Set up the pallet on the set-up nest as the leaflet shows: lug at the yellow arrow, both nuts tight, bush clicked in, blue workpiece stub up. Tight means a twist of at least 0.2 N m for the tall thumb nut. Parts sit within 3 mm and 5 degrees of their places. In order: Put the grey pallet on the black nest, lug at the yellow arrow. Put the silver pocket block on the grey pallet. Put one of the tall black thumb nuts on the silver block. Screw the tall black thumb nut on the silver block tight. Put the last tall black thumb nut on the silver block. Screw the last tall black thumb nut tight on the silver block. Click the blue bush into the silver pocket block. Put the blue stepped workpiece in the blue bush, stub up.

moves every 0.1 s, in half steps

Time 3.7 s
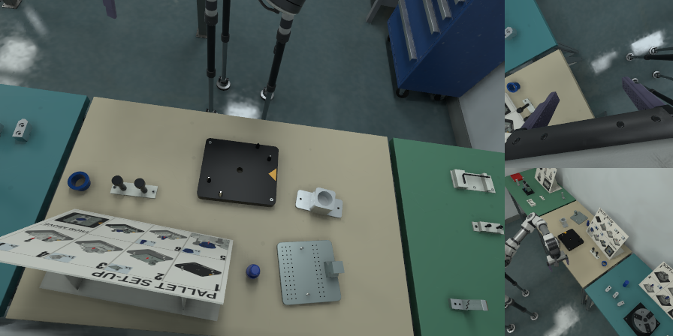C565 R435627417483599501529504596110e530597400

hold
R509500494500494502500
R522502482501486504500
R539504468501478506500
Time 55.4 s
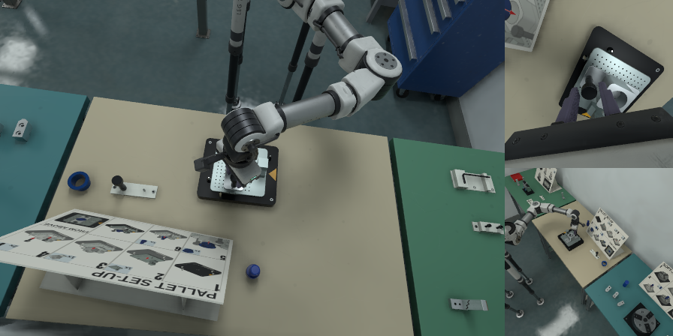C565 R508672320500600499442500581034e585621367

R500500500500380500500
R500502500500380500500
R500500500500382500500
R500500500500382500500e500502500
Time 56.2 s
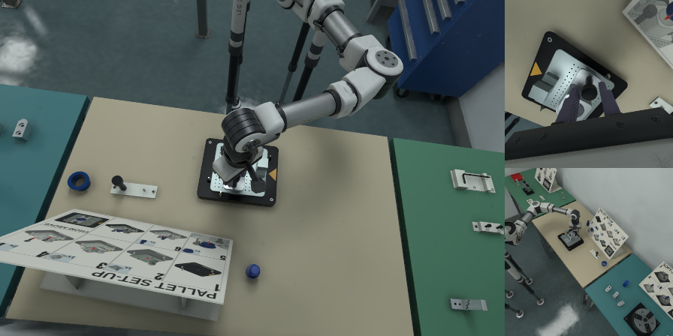C565 R508672320500600500432500427034e585620367

R500500500500380498500e500500500
R500500500500380498500
R500500500500388500466
R500500500500426500500
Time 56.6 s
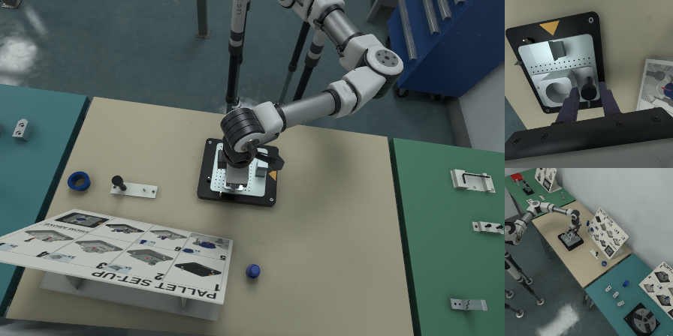C565 R508672320500600499498499400034e585620367

R500500500500468500500
R500500500
R500500500500508500500
R500500500500546500500
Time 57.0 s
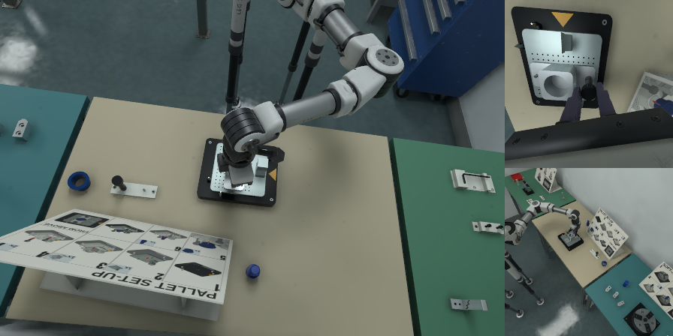C565 R508672320500600500519500402025e585619367

R500500500500590500500
R500500500500614500500
R500500500500620500500
R500500500500620500500e498510498
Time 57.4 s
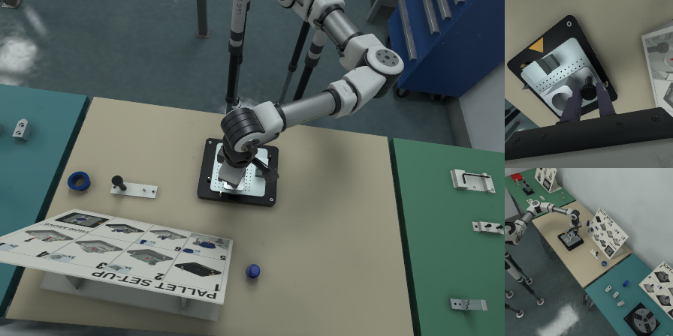C565 R508672320500600499451499413025e585619367

R500500500502620500500
R500500500502618500500
R502500502502618500500
R502500502500620500500
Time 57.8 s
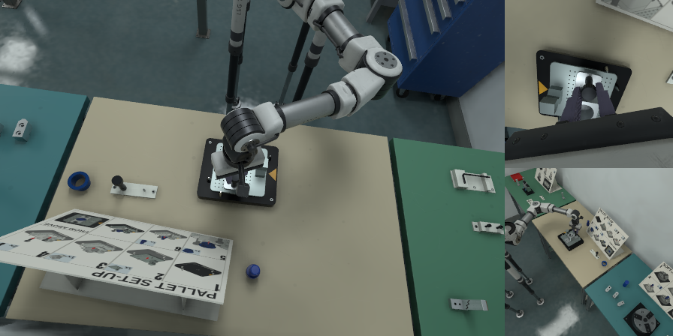C565 R508672320500600499403500477025e585621367

R502500502500620500500
R502500502502620500500
R502500502502620500500
R502500502502620500500
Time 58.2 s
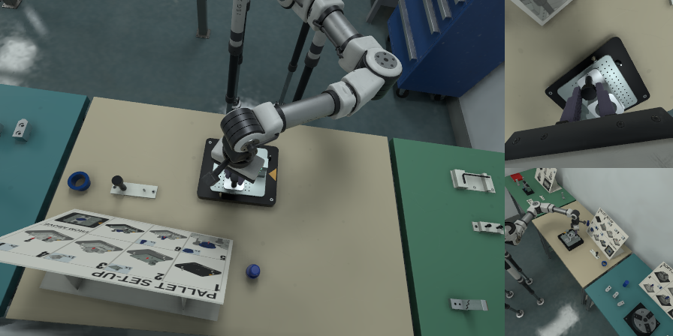C565 R508672320500600499418500557025e585621367

R502500502502618500500e498510498
R502500502502618500500
R502500502502620500500
R504500502502620500500
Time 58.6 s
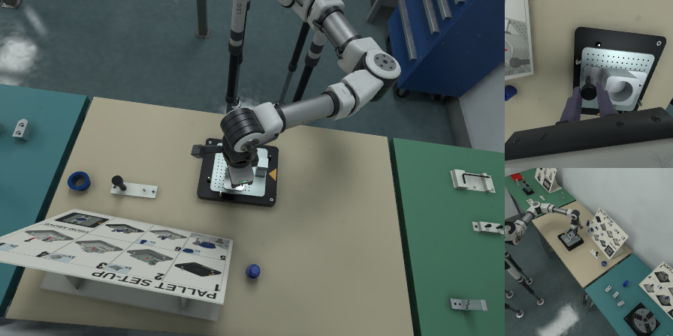C565 R507672320500600499487501599025e585622366

R504500500502620500500
R504500500502620500500
R504500500502618500500
R504500500500618500500
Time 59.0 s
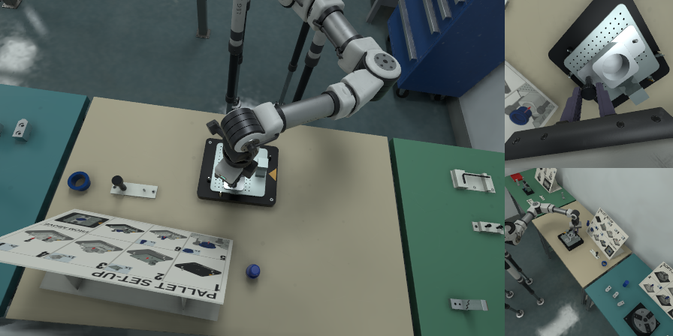C565 R507672320500600500565500576025e585622367

R504500500500620500500e500504500
R502500500500620500500
R502500500500618500500
R502500500500618500500
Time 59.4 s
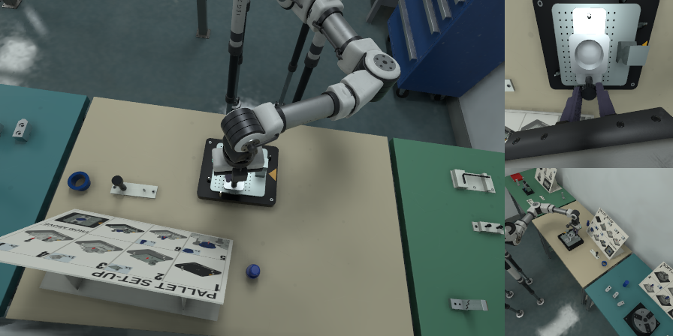C565 R508672320500600500600500504025e585623366

R502500500500620500500
R502500498500620500500
R502500500500612500515
R502500500500574500509
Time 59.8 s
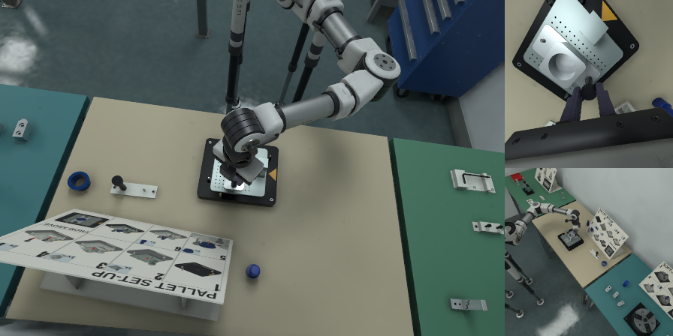C565 R508672320500600500577500436025e585622367

hold
hold
hold
R498500500500500500500
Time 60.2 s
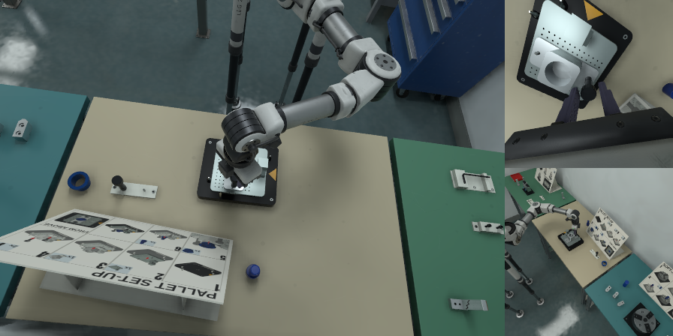C565 R508672320500600500561500421034e585622367

hold
hold
hold
R500500500500454500500e498508498
R500500500500408500500
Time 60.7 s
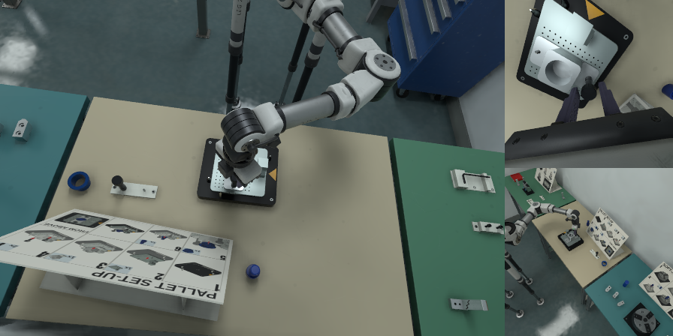C565 R508672320500600500562500422034e585623366

R500500500500382500500
R500502500500380500500
R500500500500380500500
R500500500500382500500
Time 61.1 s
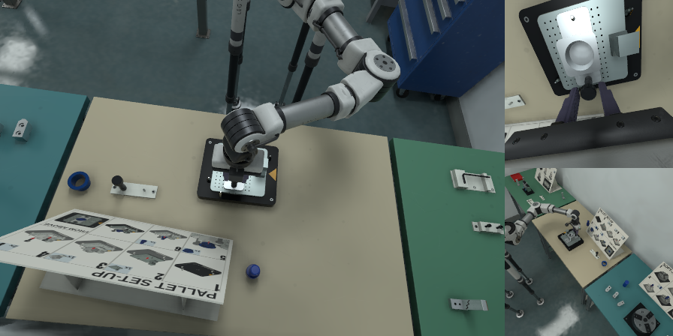C565 R508672320500600500600500501034e585623367

R500500500500382500500
R500500500500380500500e500502500
R500500500500380500500
R500500500500380500500
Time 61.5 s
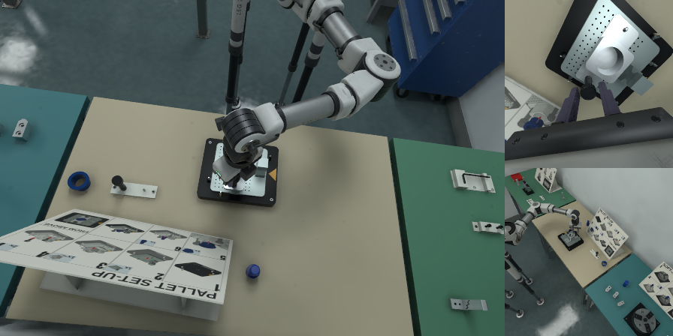C565 R508672320500600500574500567034e585623367

R500500500500382498500
R500500500500382498500e500502500
R500500500500382500500
R500500500500380500500
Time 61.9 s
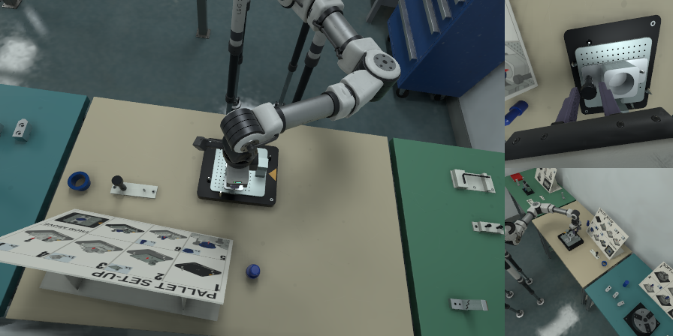C565 R508672320500600500501500600034e585622366

R500500500500380500500
R500500500498380500500
R500500500498380500500
R500500500500382500500e500502500
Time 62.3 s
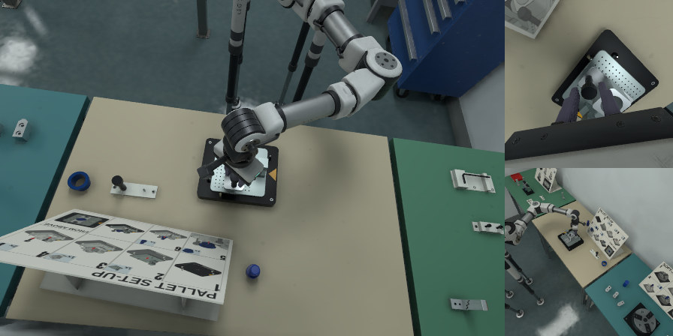C565 R508672320500600499419500559034e585621367

R500500500500382500500
R500500500500380500500
R500498500500380498500
R500500500500380500500
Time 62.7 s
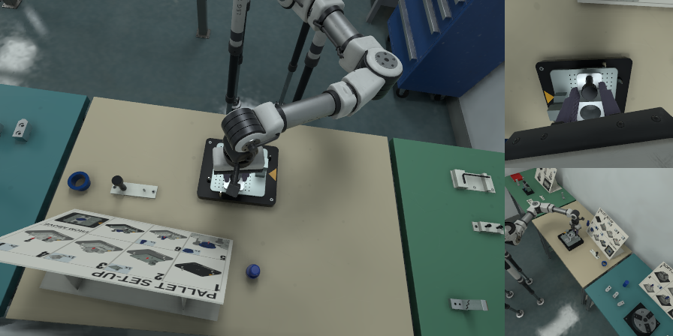C565 R508672320500600500402500480034e585621367

R500500500500382500500e500500500
R500500500500382500500
R500500500500382500500
R500500500500380500500
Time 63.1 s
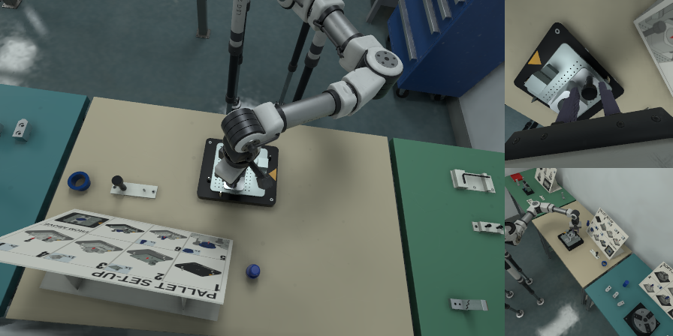C565 R508672320500600500448500415034e585620367

R500500500500380500500e500498500
R500500500500388498466
R500500500500426498500
R500500500500468500500
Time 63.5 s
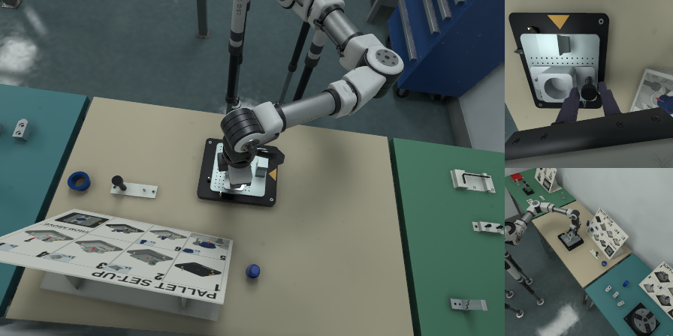C565 R508672320501600500518499402034e585619367

hold
R500500500500506500500
R500500500500544500500
R500500500500584500500
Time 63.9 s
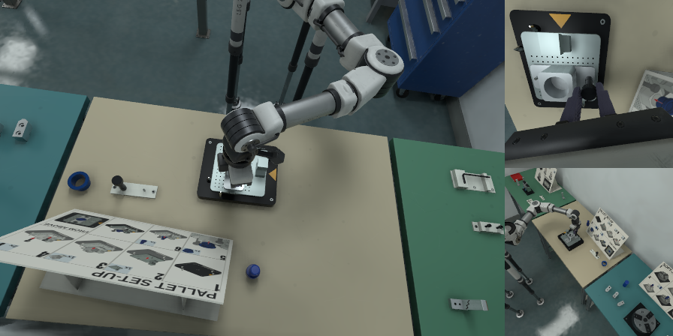C565 R508672320500600500517500401025e585619367

R500500500500608500500
R500500500500612500500e498510498
R500500500500614500500
R500500500500614500500
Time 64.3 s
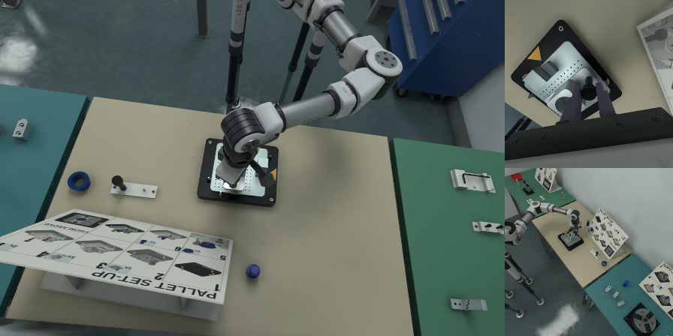C565 R508672320500600499447500415025e585621367

R500500502500614500500
R500500502502612500500
R500500502502612500500
R502500502502610500500
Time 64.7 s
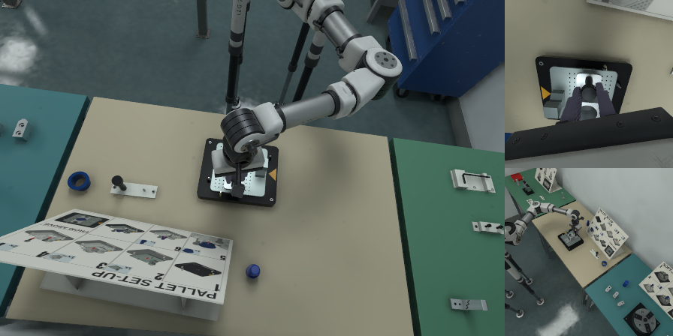C565 R508672320500600499401500488025e585621367

R502500502502598500500
R502500502502584500500
R502500502500578500500
R502500502500572500500
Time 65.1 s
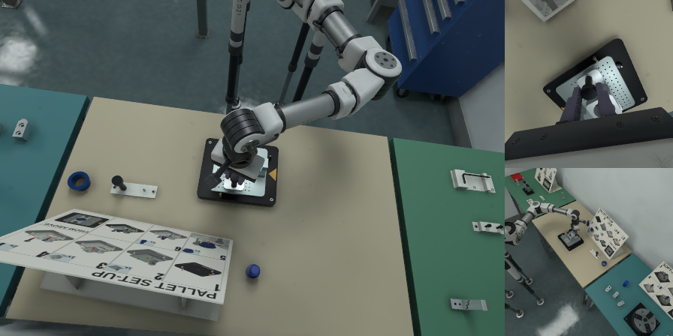C565 R508672320500600500413500549025e585621367

R502500500500546500500
hold
R502500500500504500500
hold
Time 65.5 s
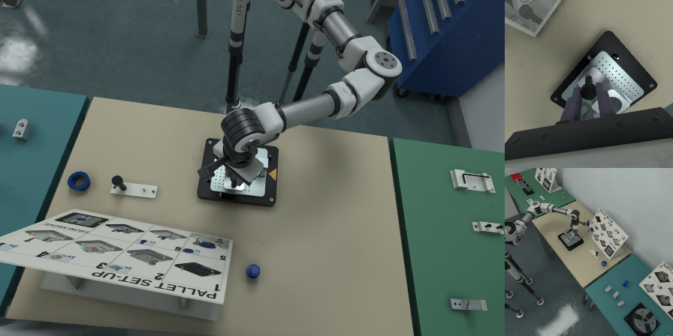C565 R508672320500600499424500565025e585621367

hold
R502500500500530500500
R502500500500560500500e498506498
R502500500500576500500
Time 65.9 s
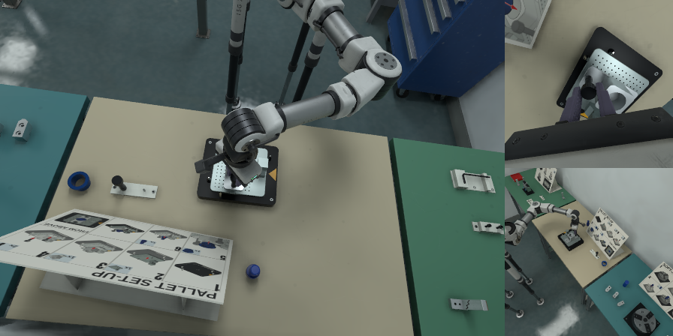C565 R508672320500600500438500578026e585622367

R502500500500576500500
R502500500500576500500
R500500498500570500500
R500500498500548500500
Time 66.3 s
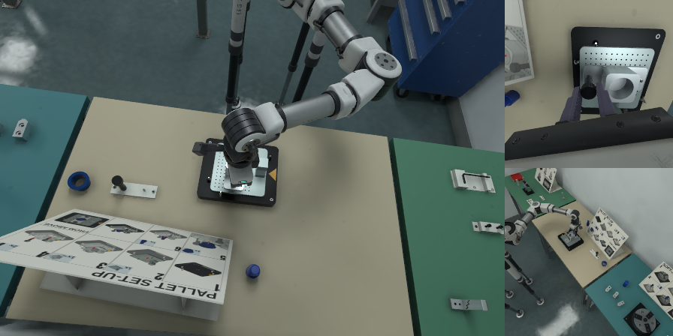C565 R508672320500600500489500599026e585622367

hold
hold
R500500500
hold
R500500500500516500500
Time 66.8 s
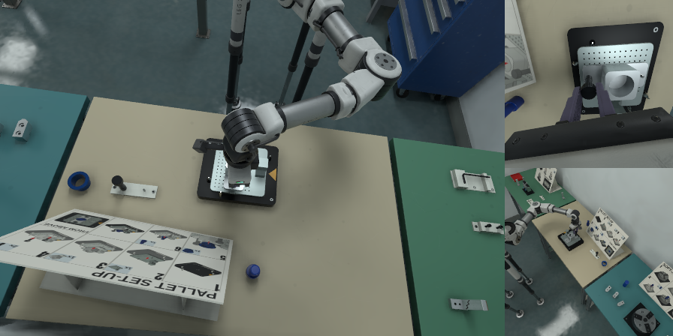C565 R508672320500600500493500600025e585622367

R500500500500544500500
R500500500500568500500
R500500500500576500500
R500500500500576500500
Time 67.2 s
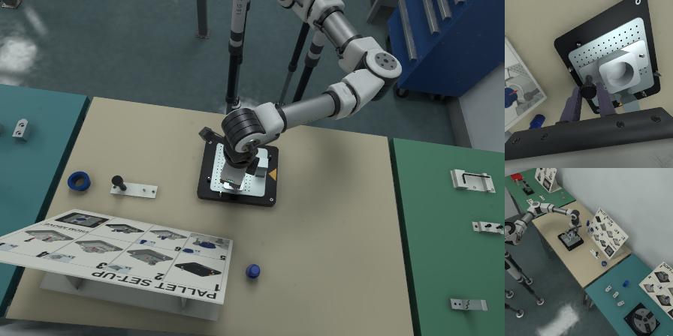C565 R508672320500600499537501593026e585622367

R500500500502576500500e500508500
R500500502500562500500
R500500502500534500500
hold
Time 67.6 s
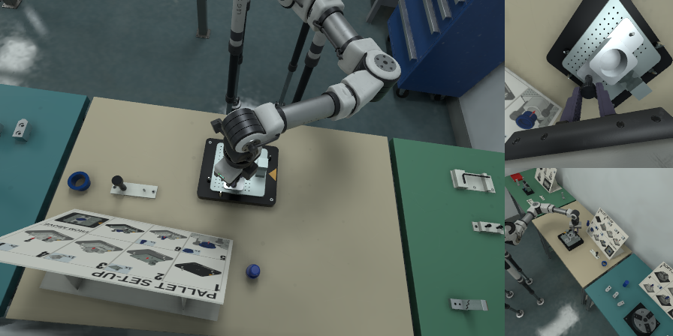C565 R508672320500600499565501576025e585623367

hold
R500500502502530500500
R500500502502558500500
R500500502502574500500
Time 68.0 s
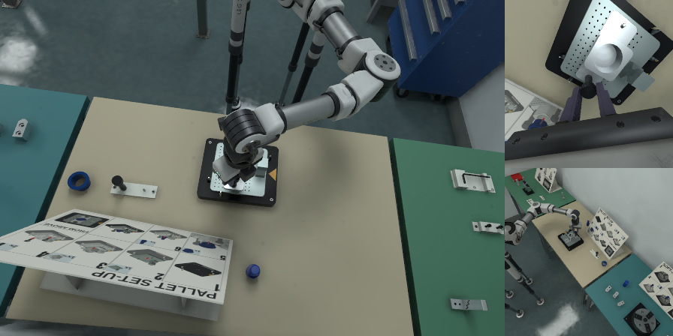C565 R508672320500600500582500558026e585623367

R500500502500576500500
R500500502500578498500
R500500502500572498500
R502500502500548500500
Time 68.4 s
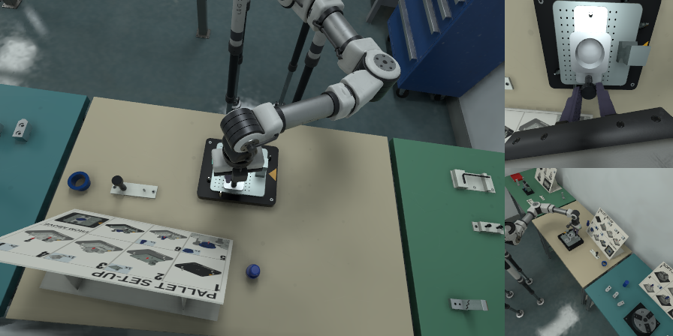C565 R508672320500600499599500516026e585622366

R502500502
hold
hold
R502500502502500498515
hold
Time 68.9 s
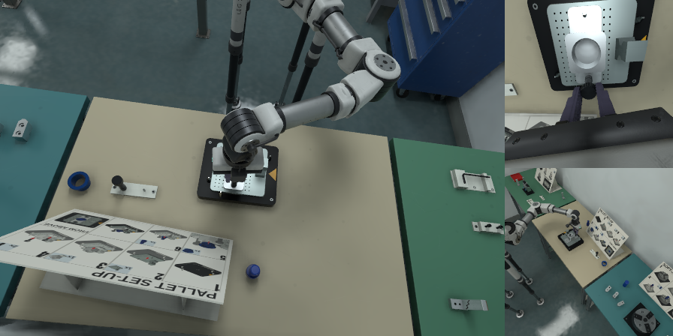C565 R508672320500600499600500507025e585622366

hold
hold
hold
hold
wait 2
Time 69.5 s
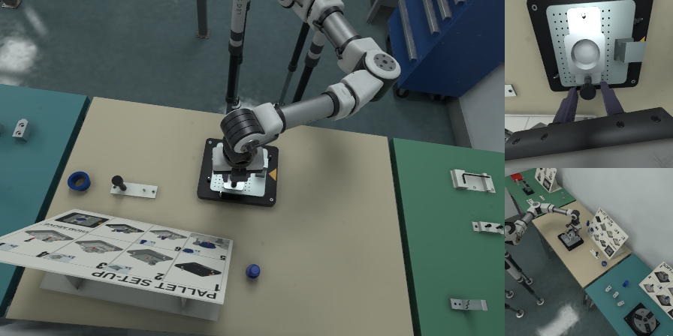C565 R508672320501600500600499507040e585622366

R498474500
R496448498500496500500
R484430498500484502500
R470432500500470500500
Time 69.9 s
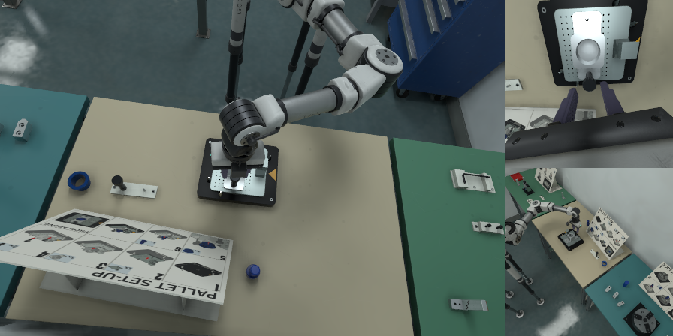C565 R507664320500600500599500511040e583618366

R460448499500462500500
R456466499500460500500
R458484499500460500500
R458490499500460500507e464494488
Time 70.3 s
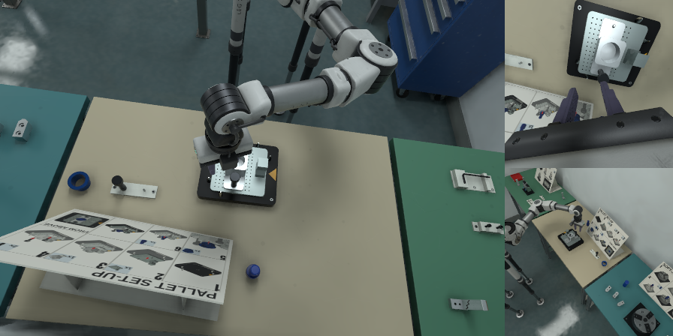C565 R499656320500600500594500534040e576613363

R458496499500460500500e464500488
R457500497500460500500
R459502497500460500500
R458504499500460500500
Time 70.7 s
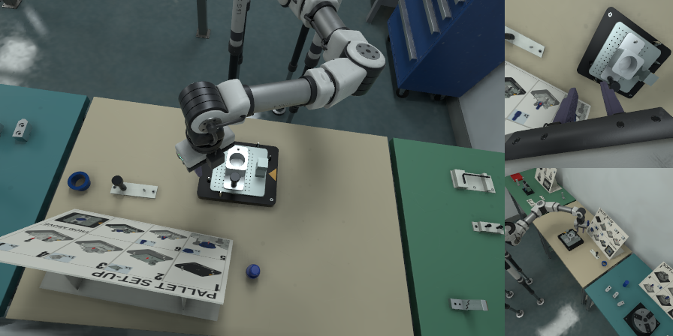C565 R490655320500600500578499562040e568612361

R458506499498460500500
R458510499498460500500
R460510499500462500500
R458512499500462500500
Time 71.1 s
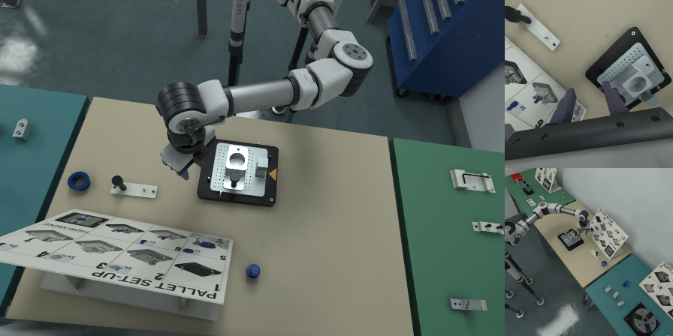C565 R481657320500600500558500581047e561612359

R458512499500460500500
R458514499500460500500
R458514499500460500500
R458514499498460500500
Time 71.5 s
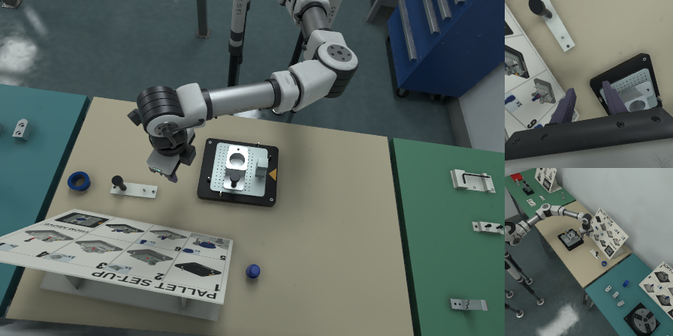C565 R474659319500600501536499593047e553612358

R458516499498460500500
R458516499500460500500
R458516499500460500500
R458514499500460500500
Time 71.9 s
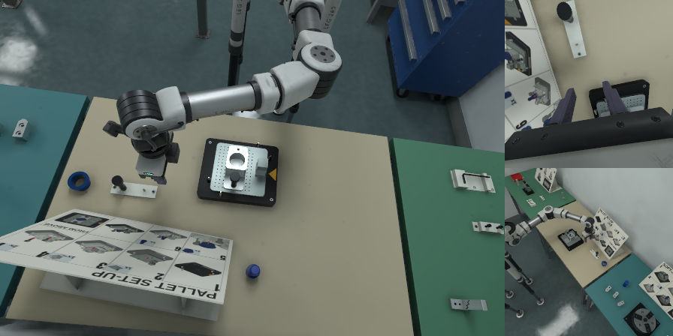C565 R465662319500600501509499600047e545613358

R458514499498460500500
R458516499498460500500
R458516499498462500500
R459516497500460500500
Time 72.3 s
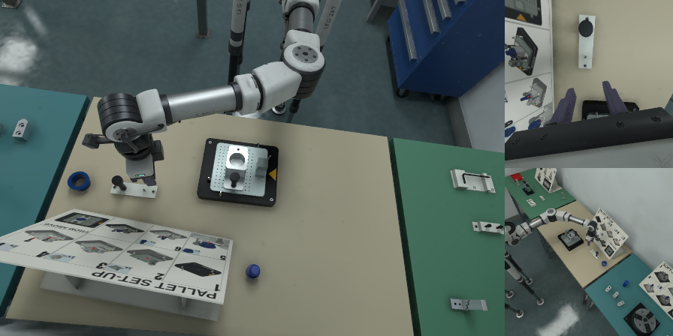C565 R455666319500600500477500597047e536614358

R458514499500460500500
R458516499500460500500
R458516499498462500500
R460516499498460500500
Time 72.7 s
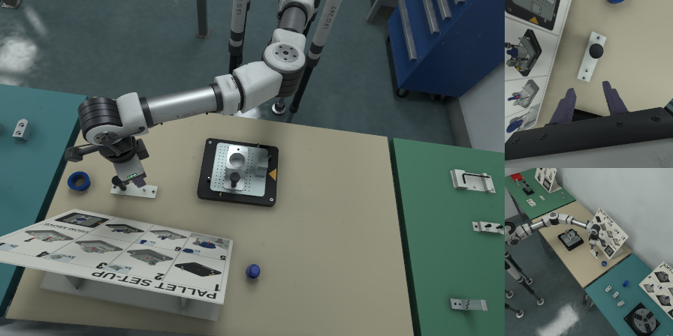C565 R447669319500600500451500587047e527616359

R458514499498460500500
R458514499500460500500
R458516499500462500500
R460516499498462502500
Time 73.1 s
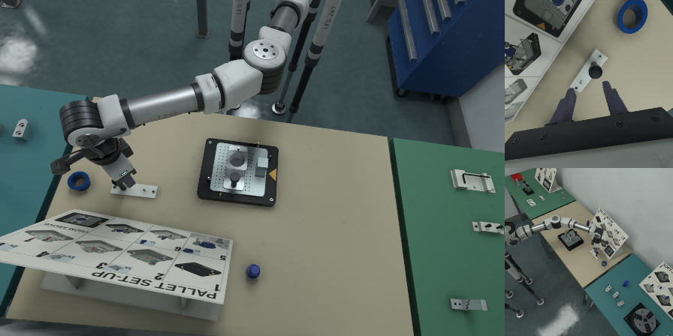C565 R438672319501600501429500570047e517617362

R468512500498468502500
R476506499500478500500
R488504499500488500500
hold
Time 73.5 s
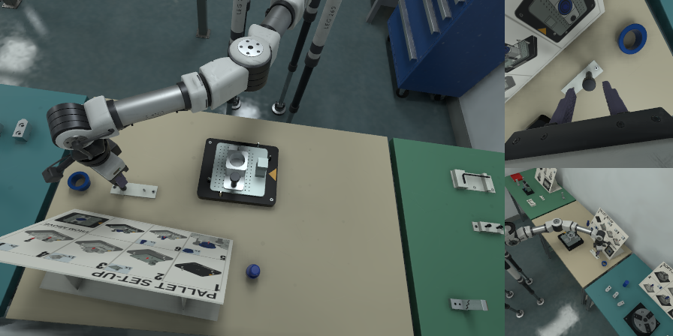C565 R433674318500600500418500557047e511618364

hold
hold
hold
R498512498
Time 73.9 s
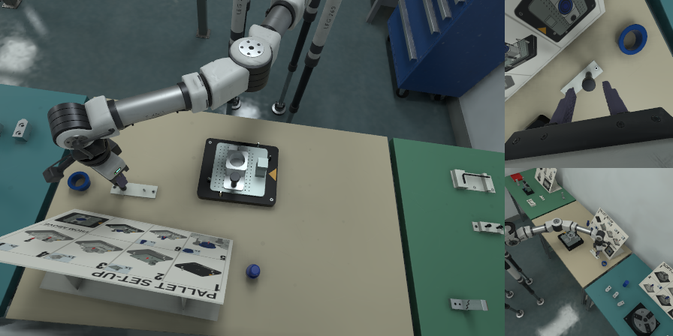C565 R433674319500600500418500557047e511619364

R498524498
R498532498
R498528500
R500516500
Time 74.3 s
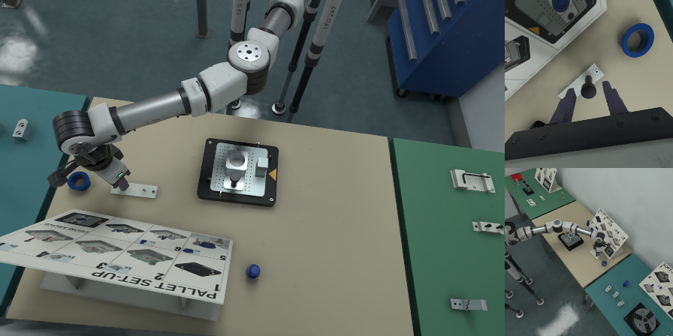C565 R433680318500600500418500557047e511621364

R500506500
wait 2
R500500500500500500460
R500500500500500500460
R500500500500500500460
hold
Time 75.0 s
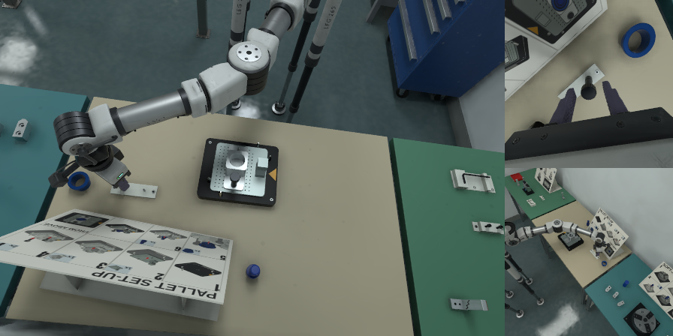C565 R433680318500600500418500557047e511622364

R500500500500500500460
R500500500500500500470
hold
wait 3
R502476502500498500500
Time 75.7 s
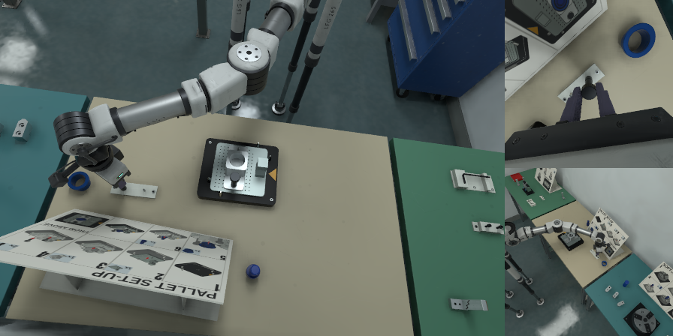C565 R433680318500600500418500557025e511622364

R507454505500494500500
R522446516500482500500
R540460528500470500500
R550474534500462500500
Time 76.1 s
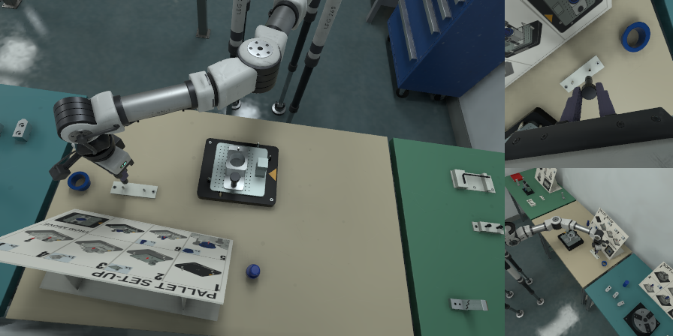C565 R437672321500600499412500547025e518617362

R553480536502460500500e572494481
R551486536502460500500
R551490536502460500500
R551490536502460500500
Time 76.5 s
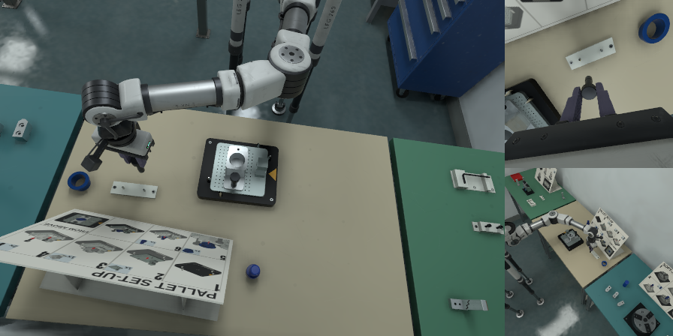C565 R447669328500600499402500521025e533615358

R553492536502460500500
R550492534502462500500
R550494534500462500500
R550494534500460500500
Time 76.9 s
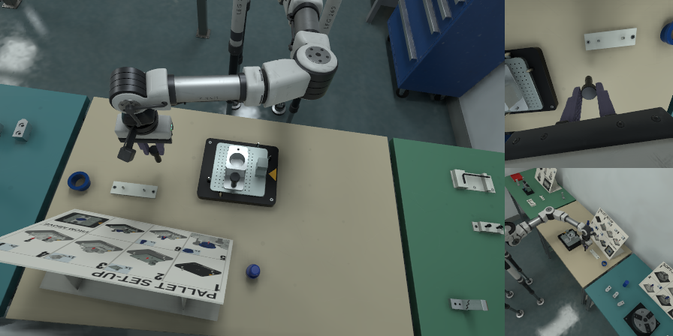C565 R456667334499600500400499497025e545614358

R550494534502460500500
R550494530502460500500
R551494526502462500500
R551494524500462500500
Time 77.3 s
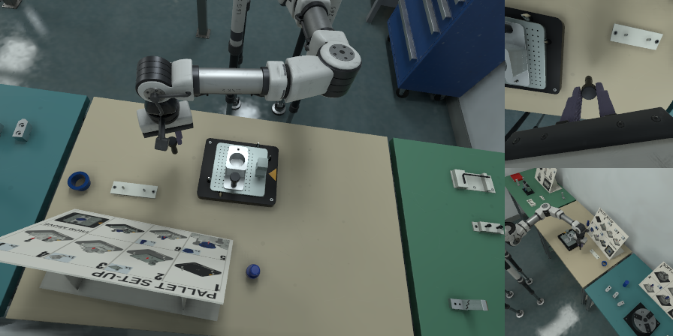C565 R467666341499600499405499469025e557612359

R551494520500460500500
R548494518502460498500
R548494514502460500500
R550496510500462500500
